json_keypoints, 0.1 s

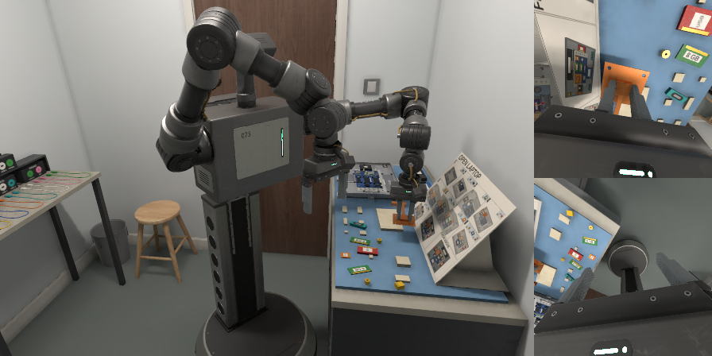R 455 -41 1107, 0 0 -100, 0 -100 0, 110. L 433 375 895, 0 0 -100, -82 -57 0, 25. Base. Camera 989 -596 1509, -75 53 -40, 59 81 -4
{"right": {"points": [455.2, -40.8, 1226.9, 455.1, 24.2, 1107.0, 455.1, -105.8, 1106.9]}, "left": {"points": [432.2, 375.5, 1014.7, 414.1, 362.1, 894.6, 451.0, 388.0, 894.7]}, "base": [0.0, 0.0, 0.000]}

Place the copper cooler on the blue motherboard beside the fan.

{"right": {"points": [455.4, -39.7, 1227.4, 455.3, 25.2, 1107.3, 455.4, -104.8, 1107.4]}, "left": {"points": [431.7, 375.8, 1015.4, 417.5, 365.5, 895.3, 446.4, 385.8, 895.4]}, "base": [0.0, 0.0, 0.102]}
